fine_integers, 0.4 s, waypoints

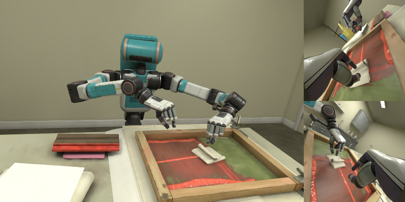R 704 7 118, 27 34 -90, 59 68 43, 1, tips 16 33 121, 16 61 122, 6 37 86, -9 31 78, -18 32 70. L 727 188 51, 29 -23 -93, -43 83 -34, 3, tips 15 -33 122, 16 -64 123, 6 -37 87, -8 -31 79, -18 -32 70. Camera 1466 -302 504, -90 26 -34, 24 96 10
70432,686,11786,10188,27527,6310,99,1551,3263,12120,1596,6064,12191,630,3659,8619,-903,3110,7815,-1835,3215,7011,72666,18807,5072,-7212,27917,-4452,294,1517,-3253,12210,1572,-6444,12256,642,-3651,8683,-827,-3090,7852,-1819,-3222,7015

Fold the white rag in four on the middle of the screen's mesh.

73675,8465,7156,10066,27483,6446,165,1490,3250,12213,1552,6300,12223,631,3650,8695,-897,3121,7739,-1735,3236,7035,72574,19038,5033,-7301,27866,-4463,219,1530,-3211,12204,1577,-6268,12246,593,-3642,8674,-827,-3091,7745,-1819,-3222,7114
